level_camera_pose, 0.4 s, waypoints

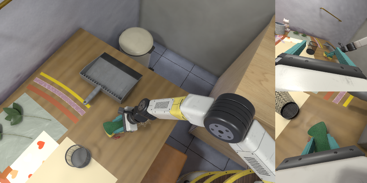R -64 998 237, -56 83 -8, -14 0 99, 46. L -44 778 -159, -52 7 85, 83 -20 52, 110. Camera 1026, 4 92 40, 100 -4 0
R484750309444583492486500599046 L489695210448507585583480552110

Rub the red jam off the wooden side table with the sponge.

R486750311445583492486500599043
